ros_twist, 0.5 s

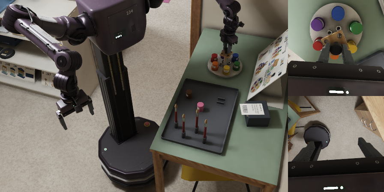R 425 -418 430, 0 0 -100, 0 -100 0, 110. L 255 599 134, 0 0 -100, 99 -16 -1, 28. Base. Camera 1311 -625 1447, -59 35 -73, 57 82 -8

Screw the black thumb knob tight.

right_twist: {linear: {x: 0.000, y: 0.000, z: 0.000}, angular: {x: 0.00, y: 0.00, z: 0.00}}
right_gripper: {position: 0.110}
left_twist: {linear: {x: 0.001, y: 0.000, z: 0.000}, angular: {x: -0.01, y: 0.00, z: -1.39}}
left_gripper: {position: 0.023}
cmd_vel: {linear: {x: 0.000, y: 0.000}, angular: {z: 0.000}}
